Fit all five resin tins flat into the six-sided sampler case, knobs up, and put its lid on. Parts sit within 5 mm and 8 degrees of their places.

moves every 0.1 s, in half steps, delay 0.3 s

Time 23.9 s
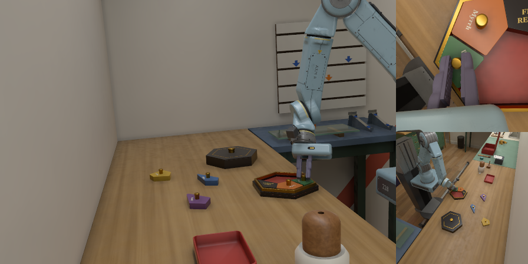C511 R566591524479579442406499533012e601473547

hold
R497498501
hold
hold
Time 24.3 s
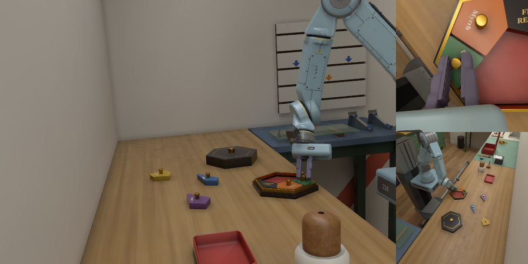C511 R566591524479579442406499533019e600473547

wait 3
R500486504
R495472509500502500500
R473462507500514500500
R451460501500526500500
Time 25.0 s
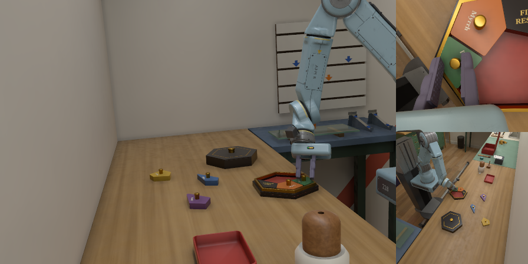C511 R565591524479579442406499533024e601473547

R439470494500532500500
R434482489500536500500
R431490487500536500500
R432494485500536500500
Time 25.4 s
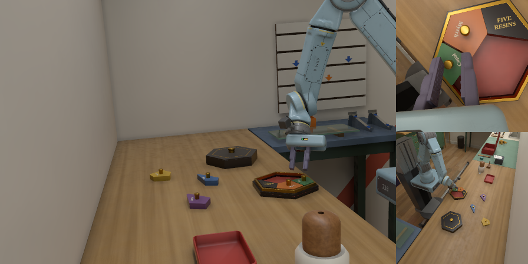C511 R560583525473579445410499543024e605468544

R433496484500536500500
R433498484500536500500
R433500484500536500500
R432502485500536500500
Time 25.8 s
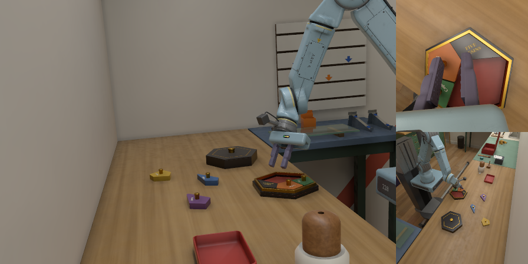C511 R545580523460579454424499565024e604468538

R433500484501536503500e479514469
R433500484501536503500e478516466
R433502484500536500500e476520458
R431504483500536500500
